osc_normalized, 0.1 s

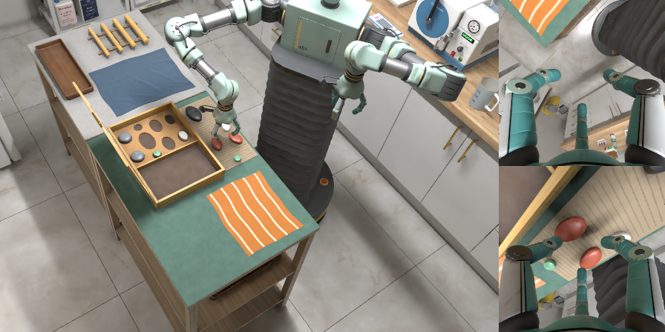R 374 -229 74, 1 0 -100, -98 19 -1, 67, tips 0 -42 146, 36 21 147, -36 21 147. L 358 193 421, 0 0 -100, -64 -77 0, 73, tips 0 45 146, 39 -22 146, -39 -22 146. Base. Camera 1543 291 1604, -56 -19 -81, -42 90 9

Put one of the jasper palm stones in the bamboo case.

[-0.059, 0.053, -0.028, -0.007, 0.010, -0.008, 0.06, 0.000, 0.000, 0.000, 0.000, 0.000, 0.000, 0.000, 0.000, 0.000, 0.002, 0.003, -0.001, 0.000, 0.000, 0.000, -0.04, 0.000, 0.000, 0.000, 0.000, 0.000, 0.000, 0.000, 0.000, 0.000, 0.000, 0.000, 0.000]
